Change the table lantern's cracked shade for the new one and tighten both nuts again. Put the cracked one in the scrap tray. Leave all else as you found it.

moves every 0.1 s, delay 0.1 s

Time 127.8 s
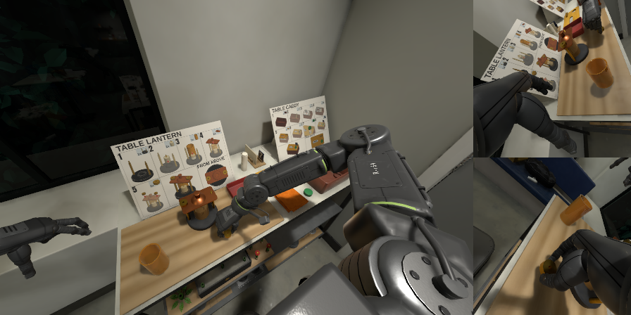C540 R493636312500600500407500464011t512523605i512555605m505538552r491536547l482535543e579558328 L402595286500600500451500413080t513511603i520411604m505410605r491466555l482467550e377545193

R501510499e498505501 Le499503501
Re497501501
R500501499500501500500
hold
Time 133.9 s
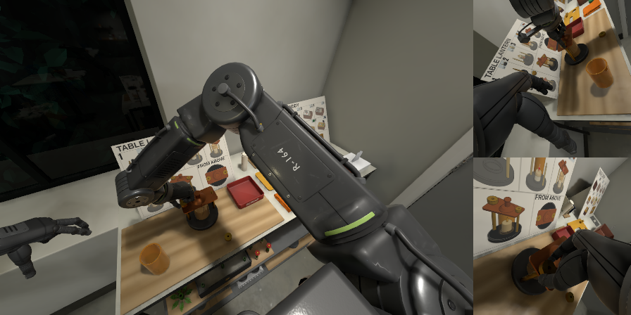C540 R456613329500600500560500580012t513522605i512556606m505536562r492534555l482533550e502524315 L402596286500600500451500413080t513511603i520411604m505410605r491466555l482467550e377546193

R502500499500482500500t501514495i503484494m500500497r500500497l500500498
R501499499500473500500t501516495i503483494l501500498
R501499499500464500500t500515495m500500497l501500498
R501499499500450501500i502484495m500500497r500500498l501500498e531493515
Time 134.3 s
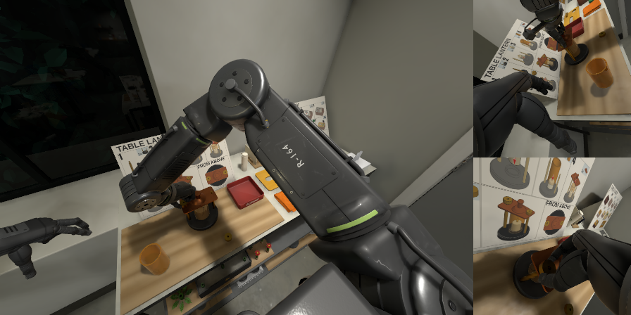C540 R456614329500600500541500591010t514523604i513555605m506536559r492534553l482533548e504524317 L402596286500600500451500413080t513511603i520411604m505410605r491466555l482467550e377546193

R501499499500439501500r500500498e549506529
R502499499500431501500m500500497r500500498l500500498e562515535
R502499499500428501500e570525536
R502499499500427501500m500500497r500500498l500500498e571528530
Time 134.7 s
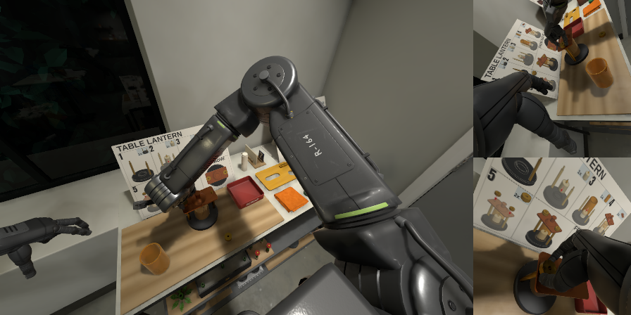C540 R456613329500600499475501597010t513523604i513555605m506536556r492534550l482533546e517524324 L402596286500600500451500413080t513511603i520411604m505410605r491466555l482467550e377546193

R502499499500427501500e569530524
R502500499500429501500e556523515
R503500499500431501500m500501499r500501498l500501499e535506505
R502499500500439502500e514492498
